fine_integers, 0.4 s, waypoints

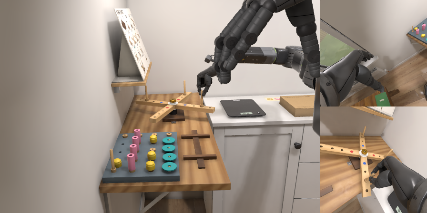R 396 -542 140, 16 10 -98, 64 -76 2, 0, tips 15 37 124, 16 57 125, 6 45 63, -10 43 56, -22 41 51. L 364 328 443, 0 0 -100, -100 0 0, 96, tips 15 12 123, 21 -106 124, 4 -106 125, -13 -107 122, -28 -104 102. Base. Camera 472 685 526, 10 -93 -34, -100 -8 -5
39642,-54198,14026,-28988,-10629,-2843,0,1546,3728,12374,1609,5698,12521,644,4465,6287,-1029,4285,5605,-2186,4139,5086,36418,32836,44328,-22219,22186,17,9600,1503,1197,12309,2112,-10565,12424,402,-10618,12530,-1256,-10691,12154,-2815,-10436,10223,0,0,0

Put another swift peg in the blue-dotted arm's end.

39671,-54230,14324,-28989,-10626,-2845,114,1545,3602,12372,1615,5941,12523,640,4464,6274,-1043,4318,5593,-2128,4093,5168,36415,32845,44320,-22224,22191,24,9600,1502,1197,12309,2112,-10565,12424,402,-10618,12530,-1257,-10691,12154,-2816,-10436,10223,-1,2,2
